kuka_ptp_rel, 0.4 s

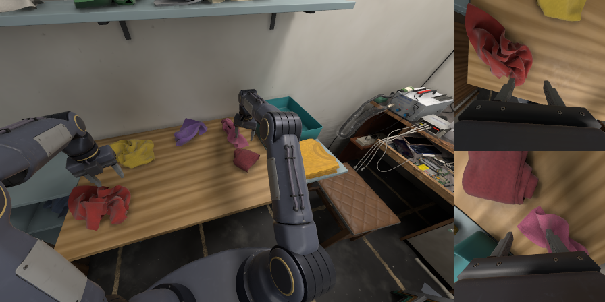R joints -1 58 -16 44 -7 77 29, 650 -291 834, 0 0 -100, 58 82 0, 69. L joints -34 24 -46 90 -2 69 6, 467 276 940, 0 0 -100, 25 -97 0, 60. Torso joints 409. Base. Camera 50 -22 1422, 65 -19 -73, -28 -96 0

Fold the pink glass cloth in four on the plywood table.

R: PTP_REL {A1 0.09, A2 0.59, A3 -0.83, A4 -1.27, A5 0.86, A6 0.70, A7 4.50}
R: GRIP(66.5)
